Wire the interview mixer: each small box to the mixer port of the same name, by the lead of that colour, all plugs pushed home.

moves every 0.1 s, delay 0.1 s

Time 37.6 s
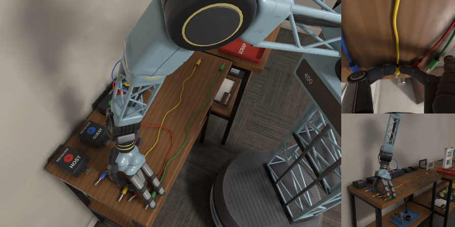C554 R465717323497592460591486460007t500482657i530614665m500512660r470614665e512549331

Rt500504499i500493505m500492496r500493505
R500500501
R500493505t500505498i500499501m500491495r500499501
R500482511501500501500t500506498i500501499m500490495r500502499
R500464520505500505500m500489494
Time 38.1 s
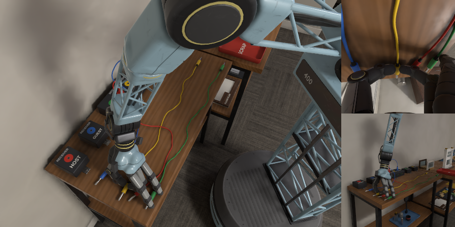C554 R465714325496592461591486460007t500482657i530610668m500512660r470610668e513546331

R501450526510500510500t500507497i500499500r500499500
R501444529514500514500t500508496i500497502m500488493r500498501
R502446530516500516500t500509495m500487493r500497502
R502456528516501514500m500486493
R502467525514501512500t500510495m500485492r500499501e526469489
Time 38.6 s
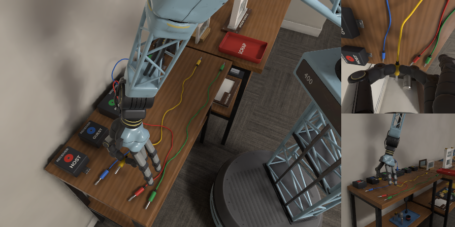C554 R464689340474595481590517460006t500482658i530608670m500512660r470608669e528519331

R502475522512500511500t500510494i500501499
R502479522512500510500t500511494i500502499m500484491r500501499
R502481523512501510500m500483490
R501483524511501511500t500512493e517506454
R501485524511500511500m500482489e514510458
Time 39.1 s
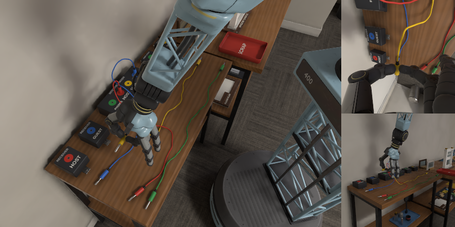C554 R464677352456590500584541465006t500482658i530610669m500512661r470609669e538515315

R500484531514500508500e513511461
R500482539519500503500t500513492i500499500m500481488r500499500e513513462
R500483544522500497500m500480487e509507477
R499485546523501491500
R497485548523502487500t500514491i500499501m500479486r500499501
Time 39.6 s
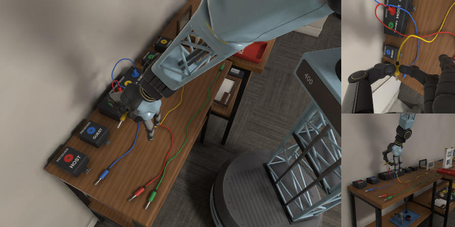C554 R464669373455585527584551481006t500483658i530608669m500512661r470608669e543517305

R497485548524502486500
R497487548524502485500t500515490i500498501m500477485
R497489548524501485500
R495491552524501486500t500516489i500498501m500476484r500498501
R495494553524502486500e475530503
